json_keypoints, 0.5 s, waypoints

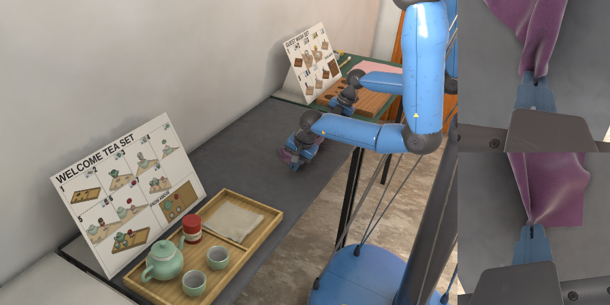R 356 -156 44, 26 20 -94, 96 -1 27, 2. L 355 152 43, 27 -20 -94, -96 -1 -27, 3. Base. Camera -131 1283 863, 47 -70 -54, -83 -56 1
{"right": {"points": [324.4, -179.0, 156.9, 345.6, -155.5, 40.6, 366.7, -155.7, 46.5]}, "left": {"points": [323.4, 175.9, 156.5, 344.2, 151.9, 40.3, 366.4, 152.0, 46.5]}, "base": [0.0, 0.0, 0.000]}

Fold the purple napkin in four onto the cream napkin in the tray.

{"right": {"points": [286.9, -176.5, 131.7, 316.3, -155.6, 16.6, 338.7, -155.7, 24.8]}, "left": {"points": [286.0, 172.0, 131.5, 314.7, 151.7, 16.1, 337.9, 151.7, 24.5]}, "base": [0.0, -0.1, 0.000]}
